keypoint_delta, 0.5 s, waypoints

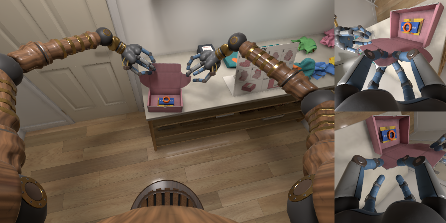R 148 657 670, -63 77 6, -44 -42 79, 58, tips 0 -39 179, 39 0 179, 0 39 179, -39 0 179. L -91 622 676, 74 67 -3, -48 50 -72, 24, tips 0 22 179, 21 0 179, 0 -22 179, -21 0 179. Base. Head 0 58. Camera 1680, 0 85 53, 100 0 0

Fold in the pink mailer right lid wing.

R454504500508504503510508506i500500500m500500500r500500500 L499500500512489518489513483t500489500i489500500m500509500r511500500 B500500500
